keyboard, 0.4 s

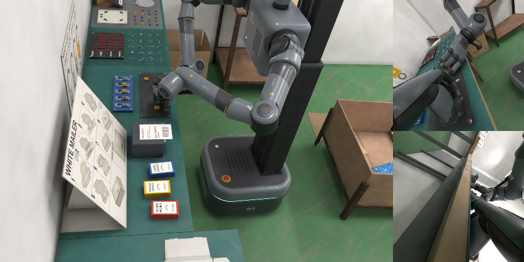R -77 1019 1322, -98 15 -11, 8 -18 -98, 17, tips 17 23 108, 26 69 110, 6 44 74, -13 40 66. L -23 1035 1190, 0 100 -2, 34 -1 -94, 0, tips 17 -39 107, 24 -53 109, 6 -44 67, -13 -40 59. Camera 1040, 7 69 72, 99 -11 0

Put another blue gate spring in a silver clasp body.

R> r14 w1 q1 l2 L> a8 r17 s1 middle 0 0 -1 ring 0 -1 -1
